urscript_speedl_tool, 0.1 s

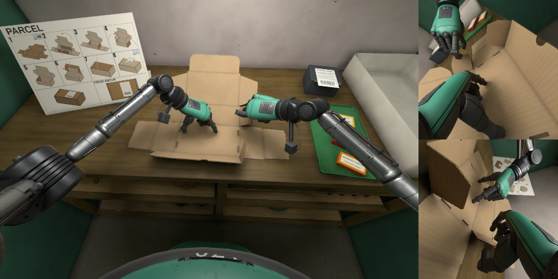R 143 481 434, -1 84 54, -97 -14 21, 25, tips 17 19 106, 17 74 107, 6 44 74, -9 40 66, -21 39 59. L -33 527 415, 1 100 2, -100 1 0, 69, tips 16 11 122, 16 -101 125, 6 -44 75, -10 -40 66, -21 -39 60. Base. Head 3 50. Camera 541, 0 81 58, 100 0 0

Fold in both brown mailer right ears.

speedl(in_tool([0.017, 0.073, 0.045, 0.00, 0.00, 0.00]), a=5) # right
rq_move(188) # right
set_thumb([0.000, 0.000, 0.000]) # right
set_index([0.000, 0.000, 0.000]) # right
set_middle([0.000, 0.000, 0.000]) # right
set_ring([0.000, 0.000, 0.000]) # right
set_little([0.000, 0.000, 0.000]) # right
speedl(in_tool([0.000, 0.000, 0.000, 0.00, 0.00, 0.00]), a=5) # left
rq_move(112) # left
set_thumb([0.000, 0.000, 0.000]) # left
set_index([0.000, 0.000, 0.000]) # left
set_middle([0.000, 0.000, 0.000]) # left
set_ring([0.000, 0.000, 0.000]) # left
set_little([0.000, 0.000, 0.000]) # left
set_base([0.000, 0.000, 0.00])
set_head([0.00, 0.00])
